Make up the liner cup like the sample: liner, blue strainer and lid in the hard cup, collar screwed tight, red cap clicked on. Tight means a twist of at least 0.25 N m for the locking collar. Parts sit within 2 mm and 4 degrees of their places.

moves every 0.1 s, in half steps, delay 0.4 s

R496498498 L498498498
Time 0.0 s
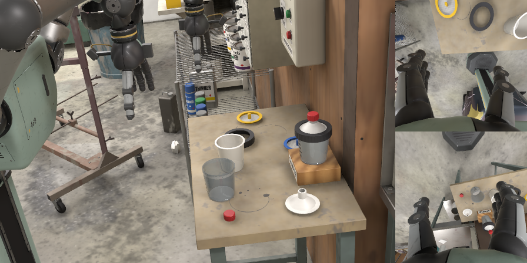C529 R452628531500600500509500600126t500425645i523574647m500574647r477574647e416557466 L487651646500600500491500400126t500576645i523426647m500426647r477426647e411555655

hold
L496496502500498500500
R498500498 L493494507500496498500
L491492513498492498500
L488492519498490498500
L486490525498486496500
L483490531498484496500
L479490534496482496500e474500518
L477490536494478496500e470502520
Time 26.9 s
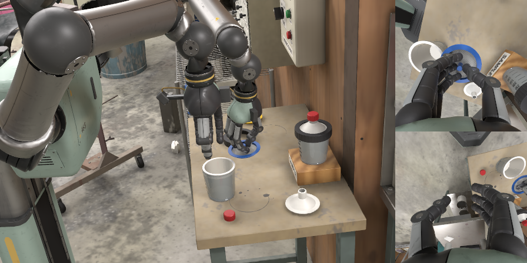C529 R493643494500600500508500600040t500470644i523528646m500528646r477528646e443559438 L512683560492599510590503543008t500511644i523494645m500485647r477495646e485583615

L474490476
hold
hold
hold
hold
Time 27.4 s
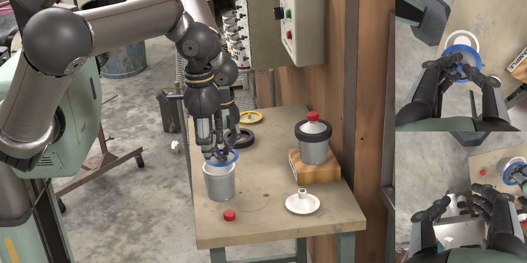C529 R492643494500600500508500600040t500470644i523528646m500528646r477528646e443559438 L497679546491599509590504543008t500511644i523494645m500485647r477495646e483578606

hold
hold
L500500502
hold
Lt500497499m500507497
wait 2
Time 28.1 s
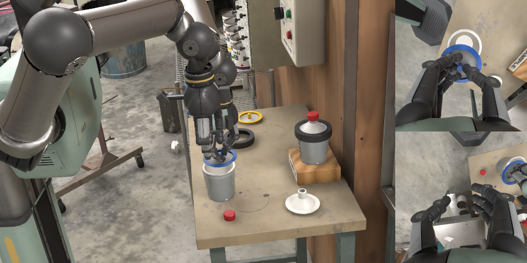C529 R493643494500600500508500600040t500470644i523528646m500528646r477528646e443559438 L497678545490599509590505543008t500511644i523494645m500485647r477495646e483578606

L492508517500500504500
L489518533499500506500
L489524535
L492526527498500504500
L493526515
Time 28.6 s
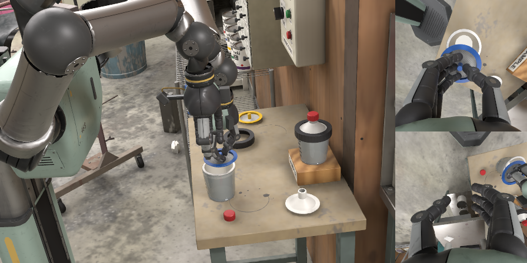C529 R493643494500600500508500600040t500470644i523528646m500528646r477528646e443559438 L497679546490599509590505543008t500511645i523494645m500486647r477495646e483578606

L496522506
L498518500
L498514500
L498512502
L498510502
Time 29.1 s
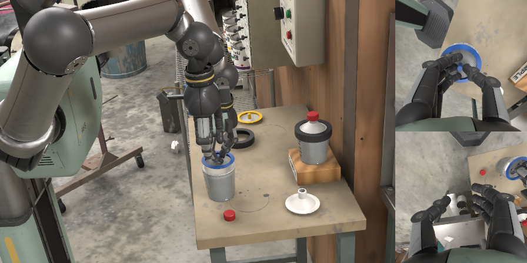C529 R493643494500600500508500600040t500470644i523528646m500528646r477528646e443559438 L495685553486599508590509543008t500511645i523494645m500486647r477495646e485582612

L498506500
L498504500
hold
hold
R511508511 L498498502t500498499m500505499
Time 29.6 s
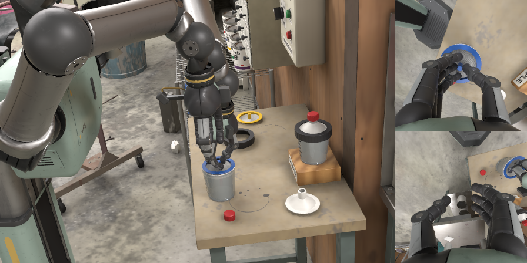C529 R493643494500600500508500600040t500470644i523528646m500528646r477528646e443559438 L495689553486599508590509543008t500511645i523494645m500486647r477495646e486585611

R526520520 Lt500499500m500502500
R543534532 Lt500501500m500499500
R557542541 Li500499500r500499500
R564548548 Lt500501500i500498500m500499499r500498500
R568552550e561528563 Lt500501500
